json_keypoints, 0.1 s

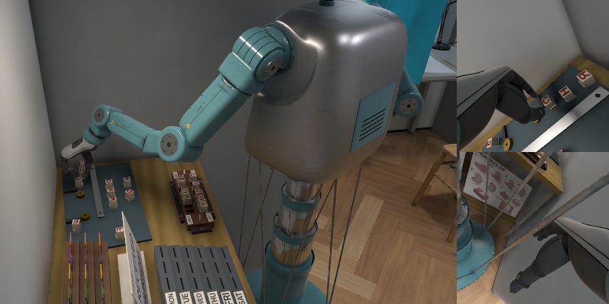R 161 -151 -5, -11 -10 -99, 76 63 -15, 96, tips 15 -12 123, 21 106 124, 4 106 125. L 493 491 63, -1 0 -100, -47 -88 1, 14, tips 15 -26 124, 15 -68 126, 7 -44 74. Base. Camera -578 987 869, 57 -63 -53, -71 -70 7
{"right": {"points": [174.6, -138.9, 113.7, 117.0, -187.5, 3.7, 205.2, -114.1, -13.7], "thumb": [15.0, -12.0, 123.1], "index": [21.2, 105.6, 124.2], "middle": [4.0, 106.3, 125.3]}, "left": {"points": [494.4, 490.9, 183.3, 485.2, 475.4, 63.4, 501.5, 505.7, 63.2], "thumb": [14.8, -26.2, 124.0], "index": [15.4, -67.8, 125.6], "middle": [6.6, -43.5, 74.1]}, "base": [0.0, 0.0, 0.000]}

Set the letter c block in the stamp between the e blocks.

{"right": {"points": [174.3, -139.0, 113.8, 116.8, -187.4, 3.8, 204.9, -114.0, -13.5]}, "left": {"points": [496.2, 491.3, 180.4, 487.6, 476.3, 60.4, 504.1, 506.7, 60.4], "thumb": [14.9, -26.1, 124.0], "index": [14.9, -67.3, 125.5], "middle": [6.5, -43.7, 73.6]}, "base": [-0.3, 0.0, 0.000]}
